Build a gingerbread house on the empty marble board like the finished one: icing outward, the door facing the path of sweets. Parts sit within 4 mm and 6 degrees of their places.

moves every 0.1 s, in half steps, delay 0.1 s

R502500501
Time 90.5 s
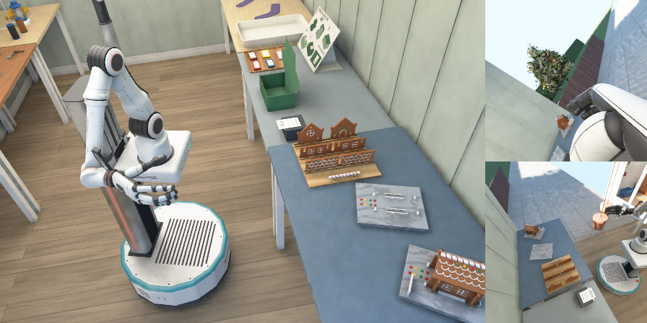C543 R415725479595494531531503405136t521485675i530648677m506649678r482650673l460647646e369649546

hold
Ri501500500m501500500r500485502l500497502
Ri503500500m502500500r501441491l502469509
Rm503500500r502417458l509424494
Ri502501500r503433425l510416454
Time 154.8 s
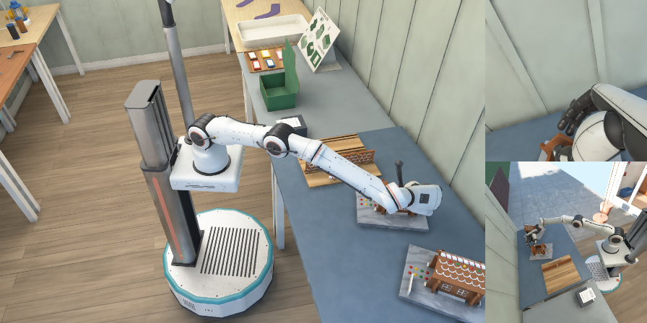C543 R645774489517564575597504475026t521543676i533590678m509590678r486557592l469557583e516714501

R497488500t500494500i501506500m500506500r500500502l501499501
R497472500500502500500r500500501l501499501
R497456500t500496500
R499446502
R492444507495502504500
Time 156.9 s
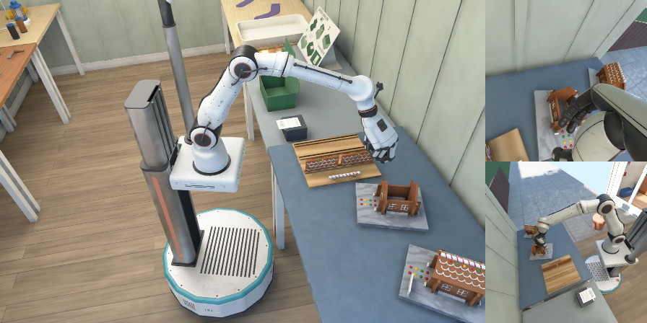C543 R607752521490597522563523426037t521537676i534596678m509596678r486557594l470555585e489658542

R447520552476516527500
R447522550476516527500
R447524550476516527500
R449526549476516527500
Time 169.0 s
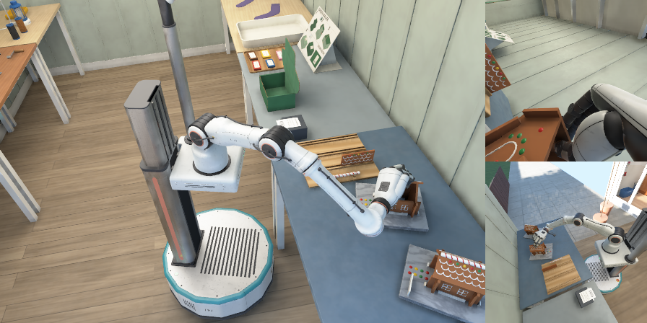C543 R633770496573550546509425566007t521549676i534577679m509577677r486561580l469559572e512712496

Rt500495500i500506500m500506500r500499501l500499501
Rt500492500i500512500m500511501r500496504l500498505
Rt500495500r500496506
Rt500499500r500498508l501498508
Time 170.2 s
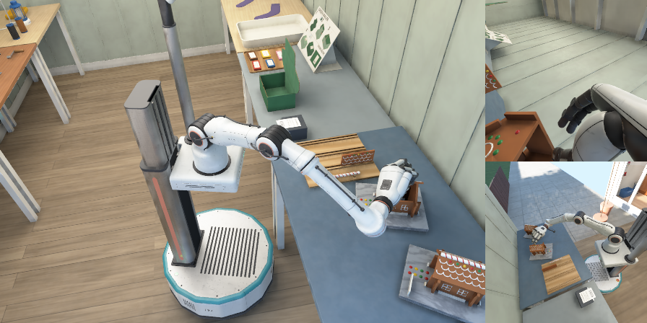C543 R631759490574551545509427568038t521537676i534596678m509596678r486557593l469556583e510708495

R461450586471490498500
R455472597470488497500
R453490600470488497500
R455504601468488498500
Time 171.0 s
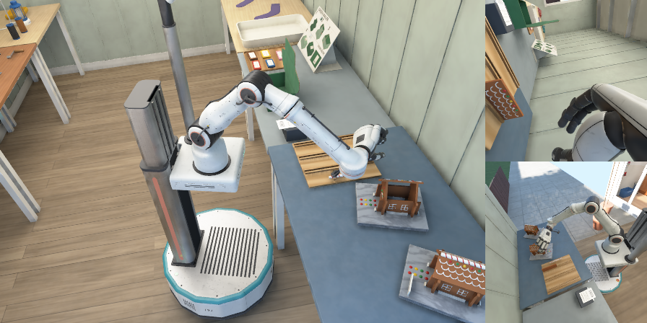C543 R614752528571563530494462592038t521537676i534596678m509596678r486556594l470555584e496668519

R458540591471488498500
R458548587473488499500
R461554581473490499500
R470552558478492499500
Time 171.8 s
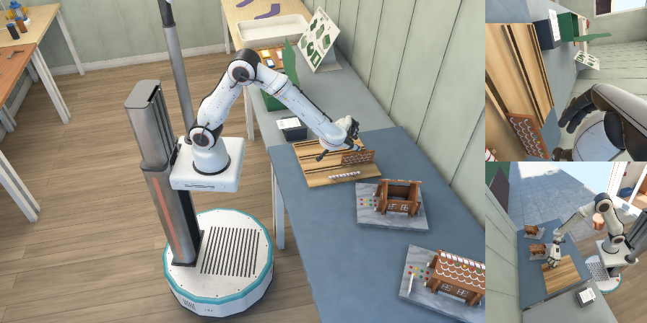C543 R601772557571569516481497598038t521537676i534596678m509596678r486556594l470555584e489659535

hold
hold
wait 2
R498500499
hold
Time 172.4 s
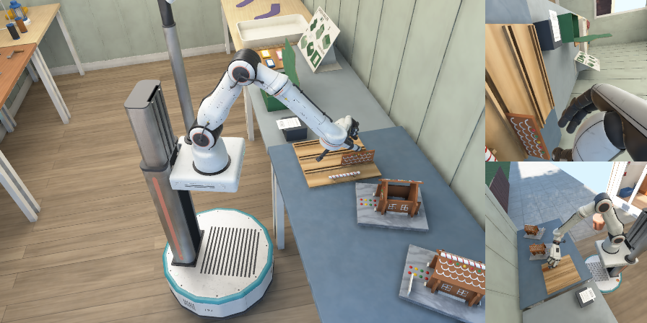C543 R601772557570569516481496598038t521537676i534596678m509596678r486556594l470555584e489659535

hold
hold
R504516495499500502500t501504500i500494500m500495500
R510534493500502503500
R514546495t500504500i500494500m500495500
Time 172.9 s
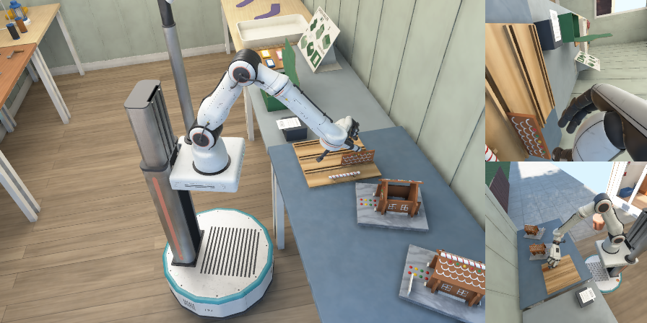C543 R601773556570570516481497598036t521538676i534594678m509595678r486556594l470555584e490660535

R514546498t500503501i500494500m500495500
R513542503t500503500i500494500m500495500
R510536503t500504500i500494500m500495500
R506524502t500505500i500494500m500495500
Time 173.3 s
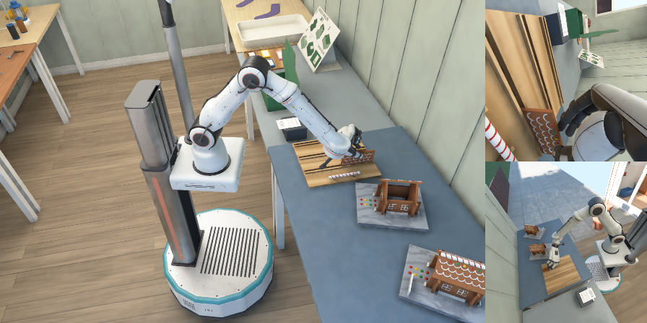C543 R605784556569570516482496598023t521542677i534586678m509588678r486556594l470555584e498665533

R503514500t500505500i500494500m500495500
R500506500t500505500i500493500m500495500
Rt500505500i500493500m500495500
Rt500505500m500495500
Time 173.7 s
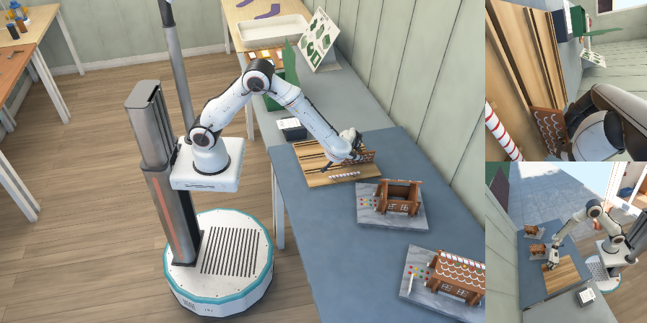C543 R606788556570570516482496598010t522548677i534578679m509581678r486556594l470555584e500668533

Rt500500499i499498499m500494500
Rt500504499i499495498m500499499
Rt500508498i498493498m500499499r500501498l500501499
R498496499t501512497i498492498m500498498r500500496l501500496
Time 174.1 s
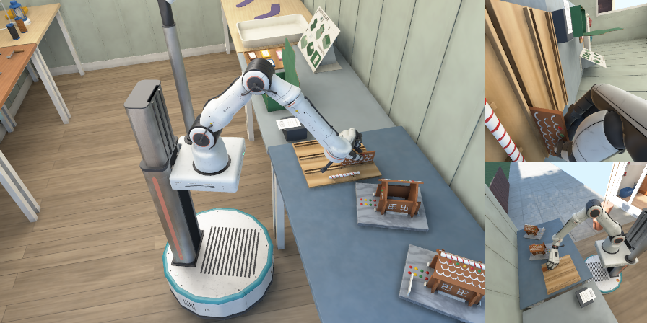C543 R606788556570570516482496598006t521549677i534576679m509575678r486556594l470555584e500668533

R498486499t501512497r500500496l501501496
R498472499i498491497r500500496l501501496
R498454499r500500496l501501496
R498440496t501510497r500500496
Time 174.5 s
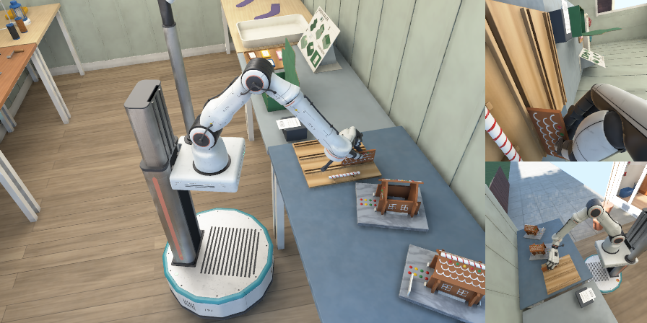C543 R606785556569570516482496598004t521551677i534576680m509576677r486557589l470556580e499666533

R503434482497500498500i498493497m499496498r500501496l500501497
R510434465495504496500r500501496l500501497
R515434448495506496500
R518432438494508495500r499501497l500501497
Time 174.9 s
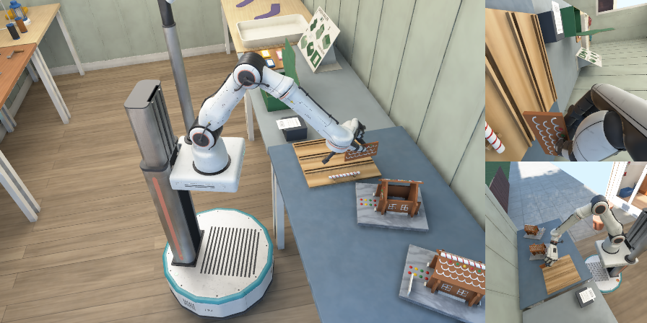C543 R607772552571569513483498599003t520551677i534574679m509577678r487557584l470558576e492661534

R520436432494510495500
R521438427492510497500
R522444426492510497500t503510497m500495498r500502499l500501499
R524444423491512495500
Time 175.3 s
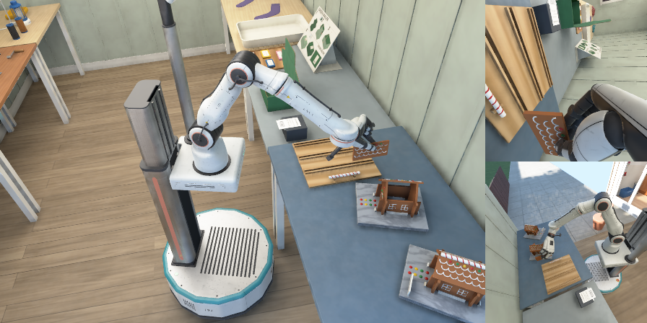C543 R612758537573568506489503599003t520551677i534575679m509577678r486558581l469559573e488659532

R524448423491512495500
R523452421492512497500r499502499
R524460420491512498500
R526466417491512498500
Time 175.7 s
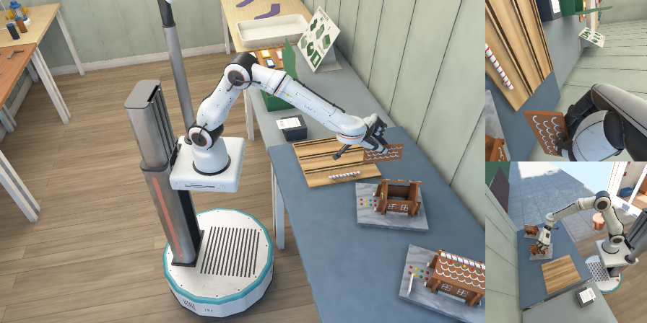C543 R617747520575566496498509600003t521551677i534575679m509577678r486560580l469560572e486659529

R526476414493514500500
R527488412493514500500
R527506412494512501500
R527526420496512502500
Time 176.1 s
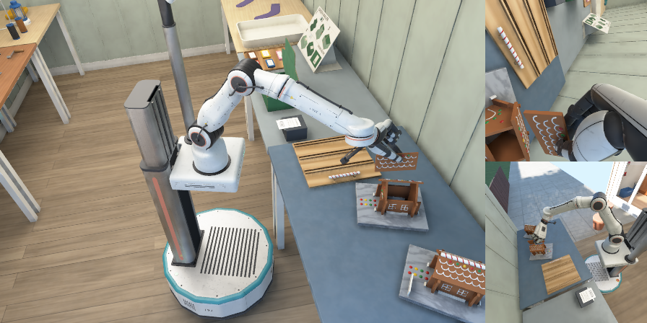C543 R623742500574566486507514599003t521551677i534575679m509577678r485561580l469560572e490663523

R523550431500510503500
R518566448502508504500
R510564467
R505550484500502503500
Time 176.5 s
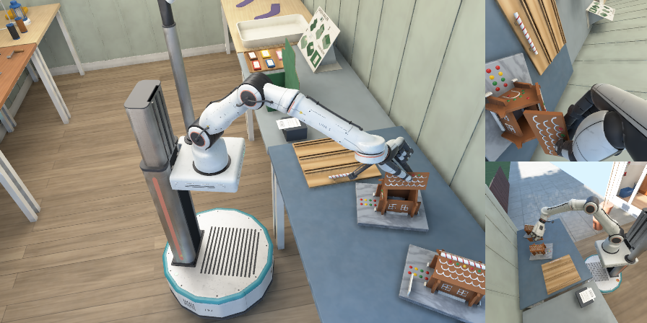C543 R629752484570569481512514598003t521551677i534575679m509577678r485561580l469560572e498672515

R500524497
R497506500500502500500
hold
hold
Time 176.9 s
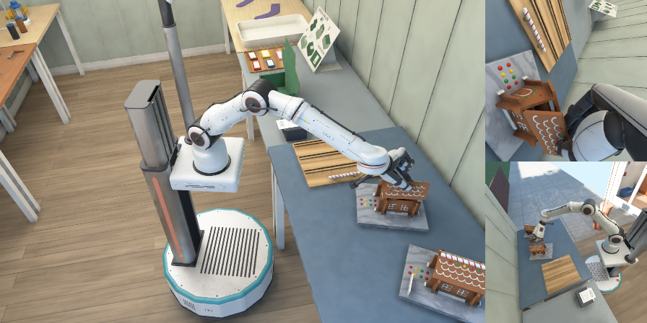C543 R629759482569570481513514598003t521551677i534575679m509576678r485561580l469560572e500675513

hold
hold
R498498503
hold
R498498503t504511497m499495497
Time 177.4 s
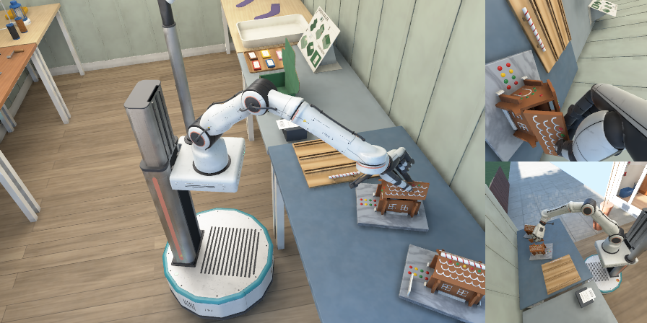C543 R629759482569570481514514598003t521551677i534575679m509576678r485561580l469560572e500675513

hold
R499498502
hold
R498500503500502500500
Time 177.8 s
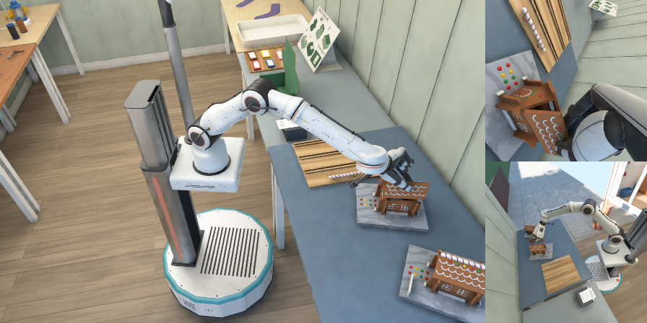C543 R629759482569570481514514598003t521551677i534575679m509576677r485561580l469560572e500675513

R496502505500504500500
R498504506501506498500
R498504506501508498500
R498506506500506500500
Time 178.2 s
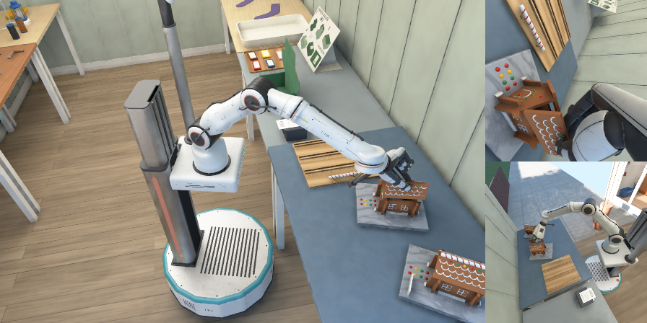C543 R629761483569570479517513598003t521551677i534575679m509576677r485561580l469560572e500674514

R499506504
R499508502500502500500
R497508500
R497508500
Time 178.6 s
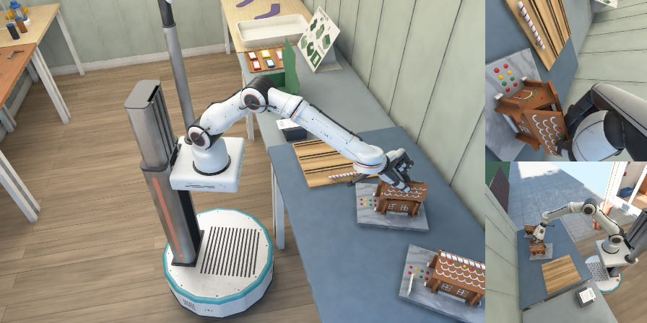C543 R629763483568570477520513597003t521551677i534575679m509576677r485561580l469560572e500674515

R497510500
R497510500
R497508500
R497508500
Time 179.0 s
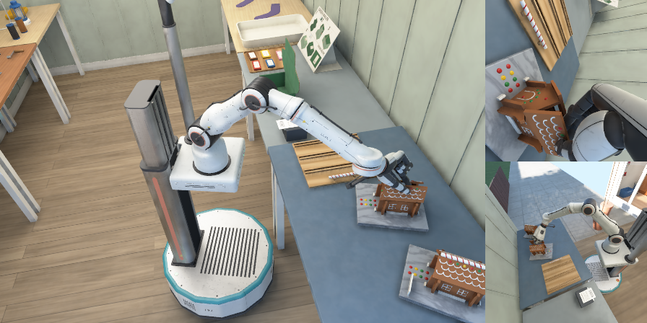C543 R629765483568570477520513597003t521551677i534575679m509576677r485561580l469560572e500674515

R497508500
R497498500
hold
hold
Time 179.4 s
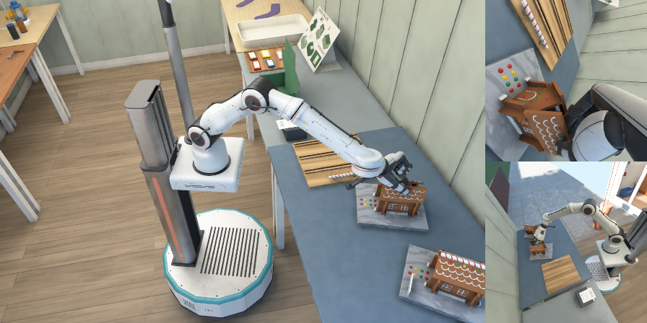C543 R629766483568570477520513597003t521551677i534575679m509576677r485561580l469560572e500675514

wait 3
R499496502t502509497i499495498m500496498
Rt501504499i499498499m500498499
R497492500504500498500t500499500i500501500m500501500
R497490500507500498500t500499500
R497490500508500499500t500498500i500501500m500502500
R499492502511498499500t500498500i500502500m500502500
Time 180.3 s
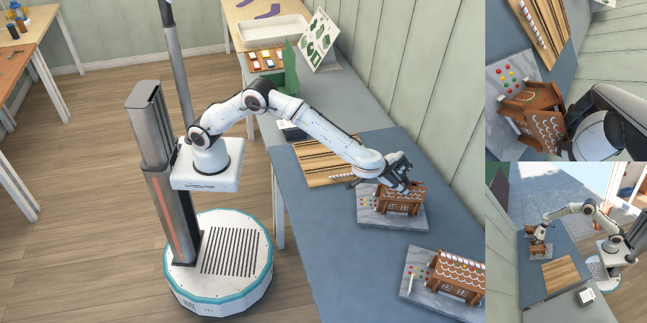C543 R629765483568570479520510597007t521549677i534576679m509577677r485561580l469560572e500675514

R499488502515500497500t500496500i500505500m500505500r500500501l500500501
R499486504518500496500t500495500i500513500m500508500r500498506l500500504
R500488510518500496500t501498500i499509500r500498505l501497507
R502492514515500497500t501500500m500504501r500498509l501496508
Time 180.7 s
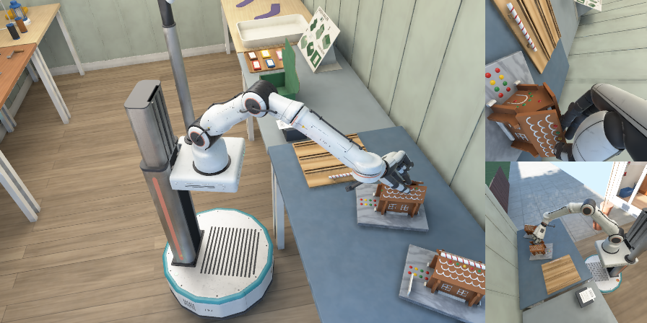C543 R629763484570570486520500598017t521545677i534583679m509583677r486560582l468560574e500676512

R501490516510500497500l501498506
R500488513t500501500i500499499r500499506l500500502
R500480513r500500503l501500502
R500468513r500500503
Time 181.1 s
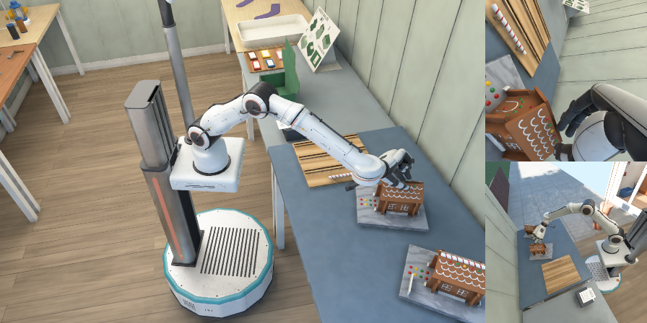C543 R630761487571570491520492598021t521545677i533587678m509587678r486558591l469556582e501677511

R499444512l501500502
R498428509l500499501
R498448506
R499482502
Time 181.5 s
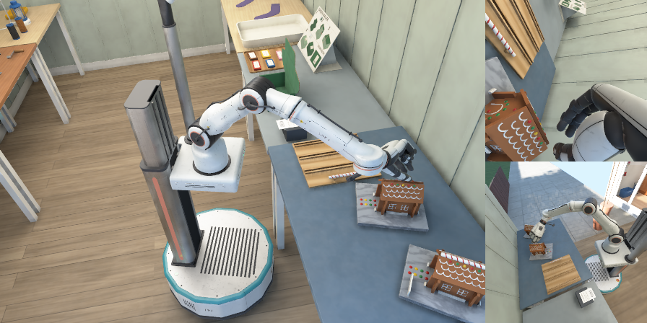C543 R630750490571570491520492598020t521545677i533587678m509587678r486558594l470556584e498673514

hold
hold
Ri500501500
Rt500494501i500510502m500496496
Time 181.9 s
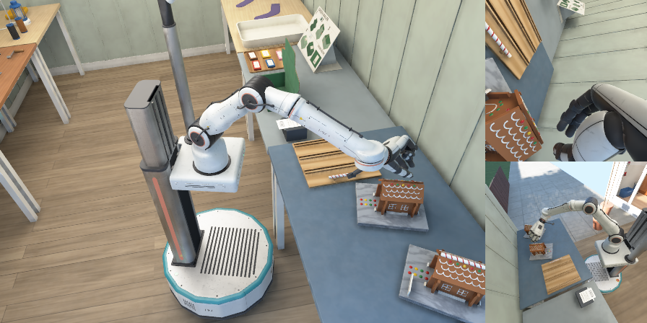C543 R630748490571570491520492598020t521545677i533587678m509587678r486558594l469555584e498673514

Rt499476504i497529505m498480479
Rt500459502i496546502m499475454
Rt500450497i492544497m501485444
Rt501463495i492530494m502497457
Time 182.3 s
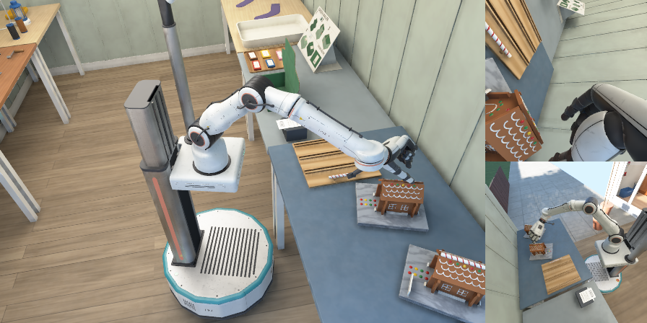C543 R630748490571570492520492598061t521512680i530628682m507562640r486558594l469555584e498673514

Ri493514496m501501478
Rm500499492
Rm500499496
hold
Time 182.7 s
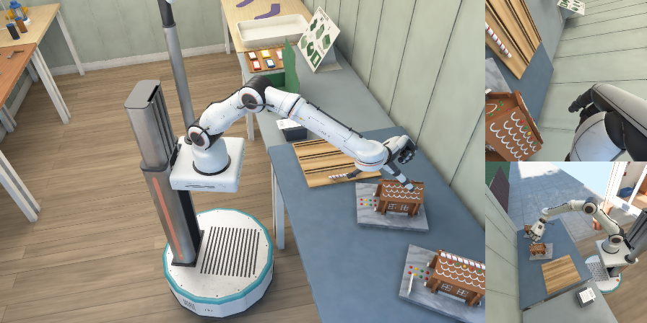C543 R630748490571570492520492598099t522485675i522648676m509562607r486558594l469555584e498673514

Rm500500499
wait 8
R479498517497494500500t500506502i500495502
R459500534497490500500t500511502i500487502
R442510549497488500500t500515501i500483501
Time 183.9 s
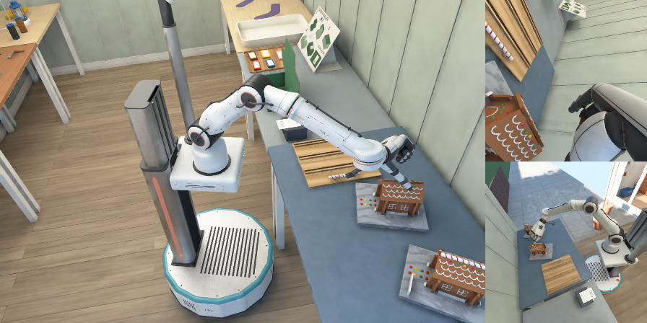C543 R628748492571570493517493598095t522488676i522645677m509562605r486558594l469555584e497672515

R433526557497486500500t499511500i499488500
R432538561497486500500t499509499i499490499
R430544562497486500500t500510500i500488500
R431546560499488502500t500511500i500487500
